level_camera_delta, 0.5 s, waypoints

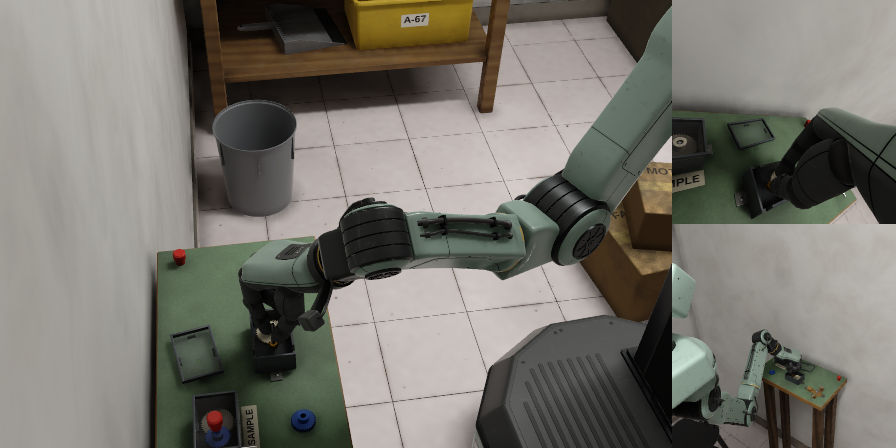R -84 875 709, -8 100 0, -80 -6 60, 0, tips 20 46 149, 22 67 150, 8 53 82, -13 50 72. Base. Camera 932, 0 69 72, 100 0 0

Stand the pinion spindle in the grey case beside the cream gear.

R499500498508500499500t501505498i500496499m500500500r500500500 B500500500
